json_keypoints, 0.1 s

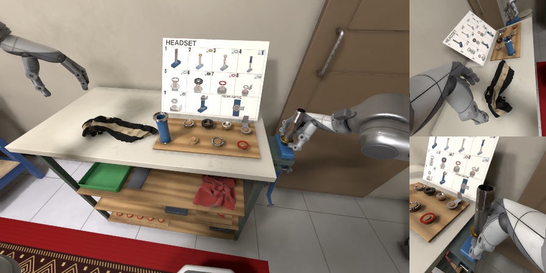R 545 -232 24, -8 48 -87, 98 18 0, 23, tips 15 22 122, 17 74 123, 7 48 68, -11 46 60. L 554 481 177, 0 0 -100, -64 77 0, 81, tips 11 -2 134, 25 -100 136, 7 -100 135, -11 -100 131. Base. Head 5 42. Camera 137 8 390, 74 7 -67, 9 -100 0
{"right": {"points": [555.1, -289.9, 129.3, 524.2, -236.2, 24.4, 566.0, -228.7, 24.5], "thumb": [15.1, 22.4, 122.2], "index": [17.5, 73.8, 122.9], "middle": [6.8, 48.4, 67.8], "ring": [-10.7, 46.3, 60.0]}, "left": {"points": [554.2, 480.4, 297.0, 521.9, 519.7, 177.1, 586.9, 441.9, 177.0], "thumb": [10.7, -2.5, 133.6], "index": [24.9, -100.0, 135.6], "middle": [6.8, -100.1, 135.4], "ring": [-11.5, -100.4, 131.2]}, "base": [0.0, 0.0, 0.000], "head": [0.088, 0.732]}

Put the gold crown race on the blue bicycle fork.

{"right": {"points": [554.9, -289.7, 122.6, 531.6, -234.7, 17.6, 558.4, -229.9, 17.7], "thumb": [15.5, 32.2, 120.3], "index": [19.3, 64.3, 119.5], "middle": [6.9, 48.2, 68.3], "ring": [-10.7, 46.3, 59.9]}, "left": {"points": [554.1, 480.5, 297.0, 521.9, 519.7, 177.0, 586.8, 442.0, 176.9], "thumb": [10.8, -1.5, 133.7], "index": [24.7, -99.8, 135.2], "middle": [6.8, -100.3, 135.4], "ring": [-11.5, -100.5, 131.2]}, "base": [-0.1, -0.1, 0.000]}
